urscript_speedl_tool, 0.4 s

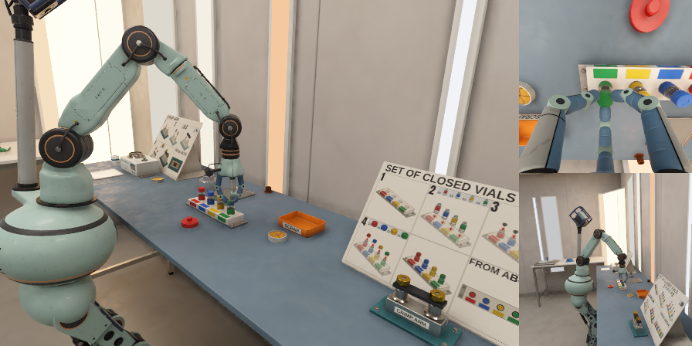R -91 413 1090, 0 100 0, -23 0 97, 19, tips 0 -18 146, 15 9 146, -15 8 146. Base. Camera 491, 0 28 96, 100 -2 0

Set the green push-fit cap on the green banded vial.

speedl(in_tool([0.000, 0.000, 0.003, 0.00, 0.00, 0.00]), a=5)
rq_move(204)
set_thumb([0.000, -0.028, 0.008])
set_index([0.029, 0.017, 0.009])
set_middle([-0.033, 0.018, 0.010])
set_base([0.000, 0.000, 0.000])
